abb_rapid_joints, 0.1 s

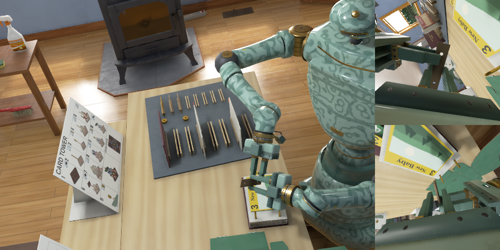R joints 107 22 -100 103 75 -70 102, 593 2 149, 58 30 -76, -23 95 19, 22. L joints 52 12 -22 79 111 -76 13, 623 17 160, 23 -95 -19, 60 29 -74, 25. Torso joints 249. Base. Camera 1203 674 1257, -37 -64 -67, -77 62 -16
T_ROB_R: MoveAbsJ [106.7,22.5,-100.0,102.7,74.8,-69.9,102.3], vmax, fine, tool0;
T_ROB_R: g_MoveTo 22.1;
T_ROB_L: MoveAbsJ [51.8,12.5,-21.8,79.3,111.3,-76.0,12.5], vmax, fine, tool0;
T_ROB_L: g_MoveTo 24.9;
Set_torso [249.0];
Set_base [0.0,0.0,0.0];

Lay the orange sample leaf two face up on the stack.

T_ROB_R: MoveAbsJ [107.1,22.9,-100.0,103.6,75.1,-70.3,102.8], vmax, fine, tool0;
T_ROB_L: MoveAbsJ [51.8,12.4,-21.8,79.4,111.3,-76.0,12.6], vmax, fine, tool0;
T_ROB_L: g_MoveTo 14.9;
